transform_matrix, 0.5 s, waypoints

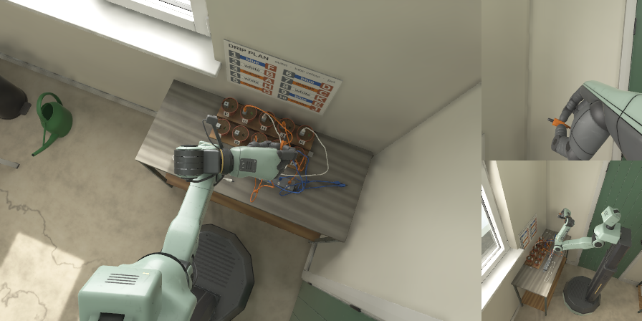R 511 -154 637, 61 -40 -68, -8 -89 45, 0, tips 23 41 129, 25 67 131, 8 54 75, -13 51 67. Base. Camera 231 -148 1519, 22 10 -97, 38 -92 0
matrix: 0.788 -0.083 0.610 0.511 0.220 -0.888 -0.405 -0.154 0.575 0.453 -0.681 0.637; gripper: 0.000; thumb: 0.023 0.041 0.129; index: 0.025 0.067 0.131; middle: 0.008 0.054 0.075; ring: -0.013 0.051 0.067
base: 0.000 0.000 0.000

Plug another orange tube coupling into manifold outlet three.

matrix: 0.858 -0.135 0.496 0.535 0.185 -0.819 -0.542 -0.277 0.480 0.557 -0.678 0.634; thumb: 0.025 0.051 0.125; index: 0.027 0.057 0.126
